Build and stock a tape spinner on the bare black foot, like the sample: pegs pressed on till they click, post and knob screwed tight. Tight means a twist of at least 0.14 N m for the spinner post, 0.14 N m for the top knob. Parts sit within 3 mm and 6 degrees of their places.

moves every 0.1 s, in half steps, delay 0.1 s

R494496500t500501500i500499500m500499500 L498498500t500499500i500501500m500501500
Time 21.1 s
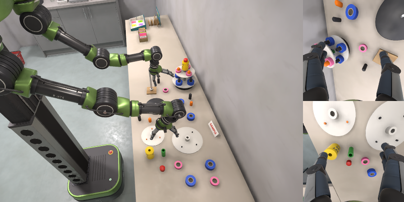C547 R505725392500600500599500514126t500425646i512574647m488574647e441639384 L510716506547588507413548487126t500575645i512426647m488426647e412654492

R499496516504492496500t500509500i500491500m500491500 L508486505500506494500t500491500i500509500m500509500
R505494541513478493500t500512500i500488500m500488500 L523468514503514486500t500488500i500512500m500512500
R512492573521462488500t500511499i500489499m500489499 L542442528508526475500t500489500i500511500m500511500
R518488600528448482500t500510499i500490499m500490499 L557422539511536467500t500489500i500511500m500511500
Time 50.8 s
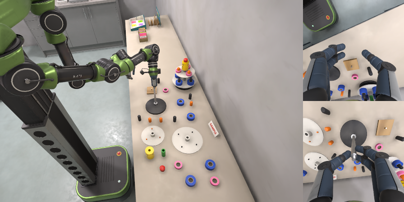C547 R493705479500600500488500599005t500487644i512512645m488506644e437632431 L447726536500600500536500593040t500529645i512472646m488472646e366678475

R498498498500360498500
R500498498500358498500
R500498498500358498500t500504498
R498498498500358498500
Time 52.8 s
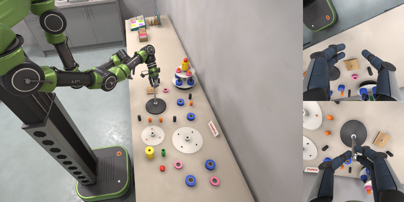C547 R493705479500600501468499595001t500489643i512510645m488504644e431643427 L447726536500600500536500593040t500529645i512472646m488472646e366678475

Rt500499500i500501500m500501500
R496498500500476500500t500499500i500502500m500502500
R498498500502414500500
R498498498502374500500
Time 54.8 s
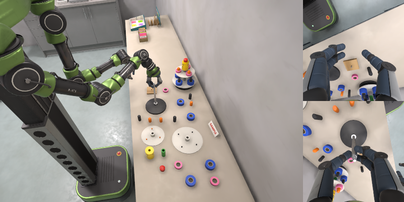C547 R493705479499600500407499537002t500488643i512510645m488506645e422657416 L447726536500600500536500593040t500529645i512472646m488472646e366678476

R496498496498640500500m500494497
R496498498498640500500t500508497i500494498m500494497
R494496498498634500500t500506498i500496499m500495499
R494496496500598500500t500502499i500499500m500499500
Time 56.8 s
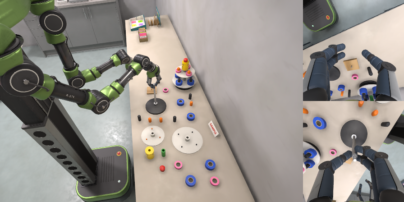C547 R493705480500600500410500455001t500489643i512511645m488505645e420663407 L447726536500600500535500593040t500529645i512472646m488472646e366678476

R498498494500638500500i500495499
R498498494500642498500t500505498i500494498
R498498496498642498500t500507498m500497499
R496498496498640498500t500508496i500494497m500496498
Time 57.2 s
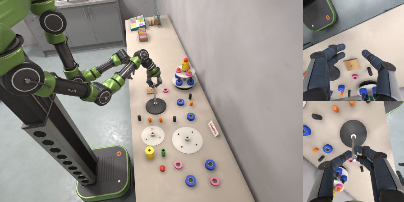C547 R493705479499600501407499537001t500488643i512509645m488504645e423657416 L447726536500600500536500593040t500529645i512472646m488472646e366678476

R496498496498640500500t500504499i500497499m500499500
R496498496500640500500t500506498i500496499m500498500
R494498496500634500500t500505498m500498499
R494498496498598500500t500502499i500499499m500499499
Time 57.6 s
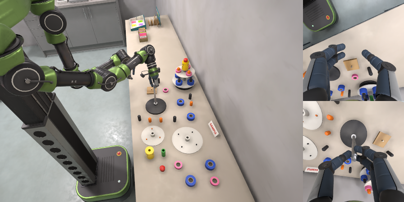C547 R493705479500600501468500595001t500488644i512509645m488504645e431643427 L447726536500600500536500593040t500529645i512472646m488472646e366678475

R496498496498556502500t500499500i500501500m500501500
R496498498500524502500i500502500m500502500
Rt500499500
hold
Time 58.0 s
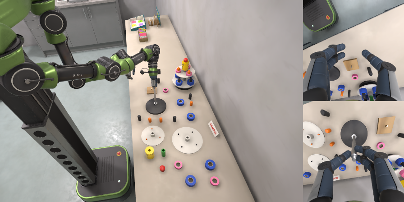C547 R493705479500600499503501600004t500487644i512511646m488505645e438631432 L447726536500600500536500593040t500529645i512472646m488472646e366678475

hold
R498498498502450500500
R498498500502402500500i500499499
R496498498500368498500t500501499
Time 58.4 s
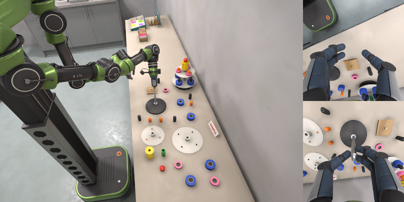C547 R493705479499600500488500599006t500486644i512512646m488505645e437632431 L447726536500600500536500593040t500529645i512472646m488472646e366678475

R498496496500362498500
R500498496500360498500
R500498498500358498500t500502499
R500498498500358498500
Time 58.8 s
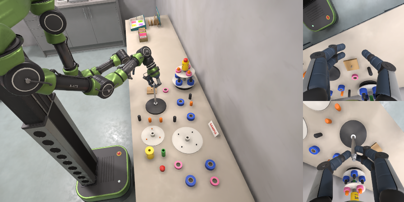C547 R493705479499600500418499557005t500486643i512511645m488506645e427650422 L446726536500600500535500593040t500529645i512472646m488472646e366678475

R500498498500358498500
R500498500502360498500i500500501
R500498500502366498500t500497502i500502502m500503502
R500496500504402496500t500501500i500498500m500499500
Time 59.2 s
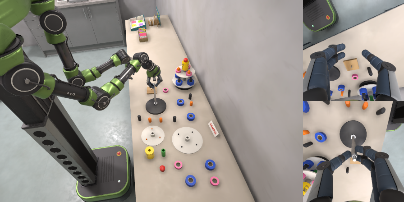C547 R493705480499600499404498473005t500486643i512512646m488506645e421661411 L447726536500600500536500593040t500529645i512472646m488472646e366678475

Rt500506498i500494497m500496498
R500498496502524500500t500510496i500491496m500492497
R500500496502582500500i500492497
R500498496500580500500t500504499i500495499m500495499
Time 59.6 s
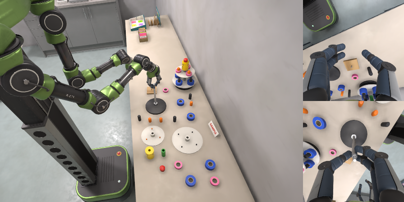C547 R493705480499600500411499455002t500489643i512511645m488504645e420663407 L447726536500600500535500593040t500529645i512472646m488472646e366678476

R500498496500546498500t500503499i500496499m500498499
R498498496
Ri500494498m500499500
hold
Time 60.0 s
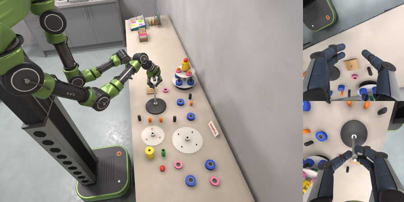C547 R493705479500600500402500482001t500489643i512511646m488503644e420661411 L447726536500600500536500593040t500529645i512472646m488472646e366678475

R498498498500502500500t500504499
R498500496500534500500t500506498i500493497m500497498
R498500496500580500500t500504499i500495498m500499499
R498500496500618500500
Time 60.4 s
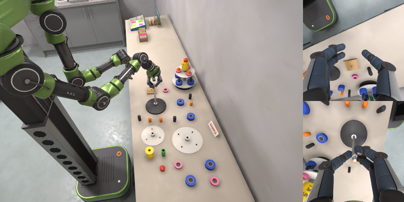C547 R493705479500600500400500494000t500489643i512510645m488503644e421661411 L447726536500600500536500593040t500529645i512472646m488472646e366678475

R498500496500634500500
R498500496500638498500t500505498i500495498m500498499
R496500496498640498500t500507497i500494498m500497499
R496500496498640500500t500508497i500493498m500496499
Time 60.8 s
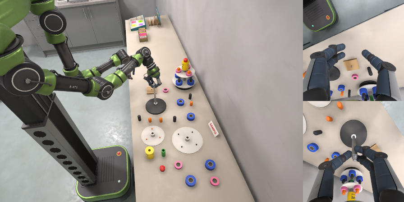C547 R493705479500600501427499568000t500489643i512510645m488503644e426652421 L447726536500600500536500593040t500529645i512472646m488472646e366678475

R496500498500638500500t500507497i500494498
R496498496500608500500t500503499i500497499m500499499
R496498496498566500500t500499500i500501500m500501500
R498498498500496502500t500499500i500502500m500502500
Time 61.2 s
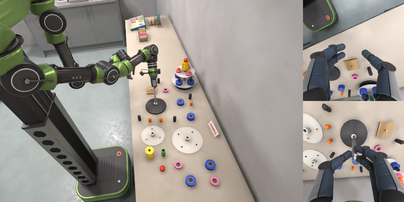C547 R493705479501600500495500600001t500488643i512510645m488502644e436635430 L447726536500600500536500593040t500529645i512472646m488472646e366678475

R500498500502430502500t500499500m500502500
R498498500502384502500
R498496498500364500500
R498496498500360498500
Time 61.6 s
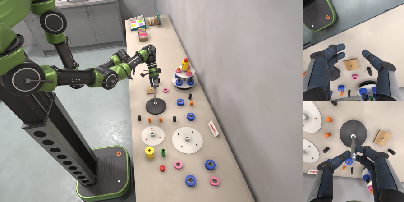C547 R493705479499600500454499589005t500486644i512512645m488504644e433641428 L447726536500600500535500593040t500529645i512472646m488472646e366678475

R498498498500358498500
R498498498500358498500
R500500498500360498500t500502499
R500498498500360498500
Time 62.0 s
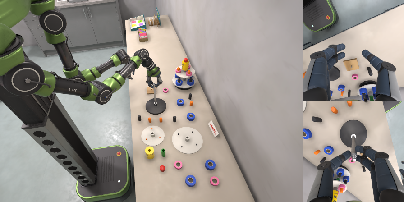C547 R493705480499600500402499522005t500486644i512512646m488504644e423656417 L447726536500600500536500593040t500529645i512472646m488472646e366678475

R500498498502362500500t500498502i500502501m500506503
R500498498502390498500t500496502m500504502
R500498498502434498500t500501500i500497499m500500501
R498500496502504500500t500507497i500492498m500494498
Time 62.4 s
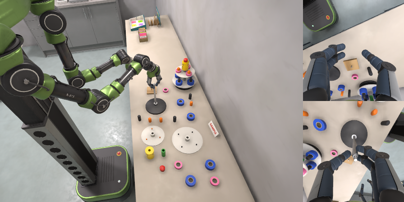C547 R493705480500600500415500448009t500485645i512514646m488507646e420663408 L447726536500600500535500593040t500529645i512472646m488472646e366678476

R498502494500570502500t500510496i500490497m500493497
R498500494500618502500i500492497
R500500494500636500500t500507497i500493497m500493497
R500500494500642498500t500504499i500497499m500496499
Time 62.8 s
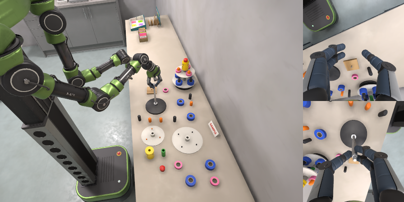C547 R493705479499600500401499487001t500489643i512510645m488504645e420661410 L446726536500600500535500593040t500529645i512472646m488472646e366678476

R498498496500642498500m500498499
R496498496500642498500t500505499i500495499
R496498496498640500500t500506498i500494498m500497499
R496498498498640500500t500507497i500493497m500496498
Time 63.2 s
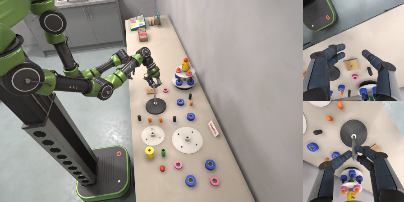C547 R493705479500600501427499568001t500489643i512510646m488503645e426652421 L447726536500600500536500593040t500529645i512472646m488472646e366678476

R496498498498638500500i500494498
R496498498500610500500t500503499i500497499m500499499
R496496498500568500500t500499500i500501500m500501500
R498498498502498502500t500498500i500502500m500503500
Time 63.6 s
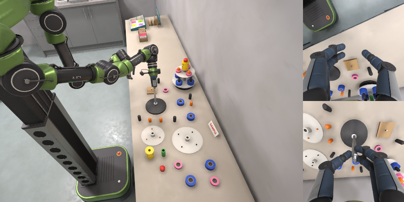C547 R493705479501600499495501600001t500489643i512510646m488503644e436635431 L447726536500600500536500593040t500529645i512472646m488472646e366678475

R500498500502430502500i500502500
R498500500502382502500i500501500
R498498498500364500500
R498498496500360498500
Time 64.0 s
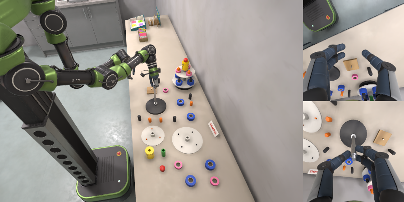C547 R493705479499600501454499589006t500486644i512513646m488505644e433641428 L447726536500600500535500593040t500529645i512472646m488472646e366678475

R498498498500360498500
R498498498500358498500
R498498498500360498500
R498500498500360498500
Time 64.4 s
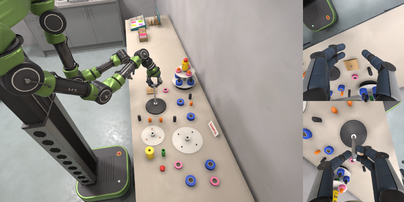C547 R493705479499600500402499522006t500487644i512513646m488505644e423656417 L447726536500600500536500593040t500529645i512472646m488472646e366678475

R498500498502362500500t500497502i500500501m500505503
R500498498502390500500t500500502i500501501
R500498498502432498500t500501501
R500500498502504500500t500501500i500499499m500502500
